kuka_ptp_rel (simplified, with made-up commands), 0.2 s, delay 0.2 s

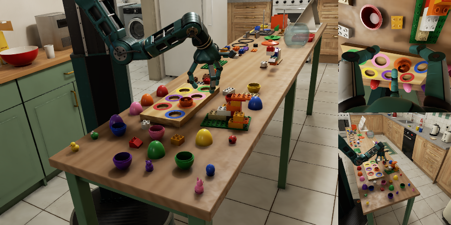R joints -71 21 95 32 -91 131, 168 438 96, 1 0 -100, 62 -79 0, 77, tips 0 -47 153, 40 23 152, -40 23 152. Torso joints 767. Base. Camera 1240 278 487, -91 1 -41, 4 100 -8

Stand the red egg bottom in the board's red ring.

PTP_REL {A1 -1.48, A2 5.63, A3 -11.03, A4 1.54, A5 0.73, A6 -8.29}
GRIP(79.0)
